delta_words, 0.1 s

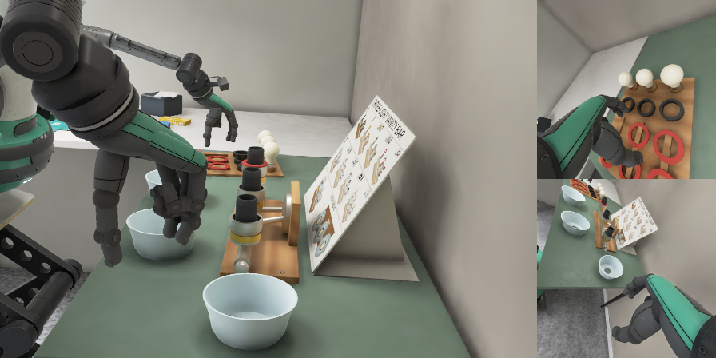R -101 225 506, 1 100 -1, 61 0 80, 62, tips 14 8 124, 23 85 125, 6 85 126, -10 40 66, -22 39 60. L -110 382 1539, 0 100 -1, -63 -1 -78, 76, tips 15 -1 125, 24 -92 125, 6 -92 125, -10 -41 66, -21 -39 59. Base. Camera 457, 2 30 95, 100 -6 0

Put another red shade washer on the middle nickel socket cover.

R right 1 open 1t500500500i500500500m500500500r500500499l501500500 L left 3 down 19 away 4 ccw 3 open 1t500499500i500500500m500500500r500500500l500500499 B500500500
